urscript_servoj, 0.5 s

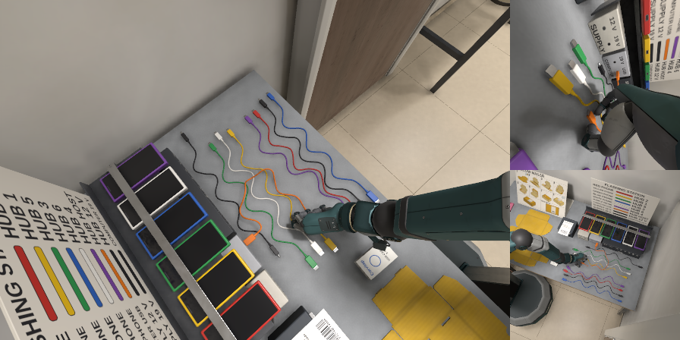R joints -34 76 90 -32 -44, 568 331 2, 47 -19 -86, 37 93 0, 11, tips 17 29 107, 17 65 107, 6 44 75. Torso joints 814. Base. Camera 552 484 719, 26 -17 -95, -66 -75 -5
servoj([-0.5984, 1.3255, 1.5684, -0.5603, -0.7730])
rq_move(227)
set_thumb([0.017, 0.029, 0.107])
set_index([0.017, 0.065, 0.107])
set_middle([0.006, 0.044, 0.075])
set_torso([0.814])
set_base([0.000, 0.000, 0.0000])

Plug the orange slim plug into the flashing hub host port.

servoj([-0.5980, 1.3405, 1.5546, -0.5621, -0.7704])
rq_move(250)
set_thumb([0.017, 0.034, 0.107])
set_index([0.019, 0.058, 0.108])
